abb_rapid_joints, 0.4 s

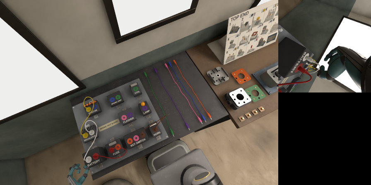R joints -89 44 -18 85 -69 56 44, 367 435 160, 69 -57 -46, 62 79 -5, 10, tips 14 23 91, 15 55 91, 6 36 61. Torso joints 583. Base. Camera 282 130 901, 35 -11 -93, -45 -89 -6
MoveAbsJ [-88.6,43.8,-18.5,85.1,-68.5,56.1,44.2], vmax, fine, tool0;
g_MoveTo 9.7;
Set_thumb [13.8,23.5,90.6];
Set_index [14.6,55.2,91.4];
Set_middle [5.5,36.4,61.2];
Set_torso [583.5];
Set_base [0.0,0.0,0.0];

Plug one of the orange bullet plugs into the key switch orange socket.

MoveAbsJ [-74.3,37.3,-12.1,83.9,-49.5,62.5,16.7], vmax, fine, tool0;
g_MoveTo 8.9;
Set_thumb [14.4,24.4,90.4];
Set_index [14.3,55.5,91.3];
Set_middle [5.5,36.6,61.9];
Set_base [0.0,-0.1,0.0];
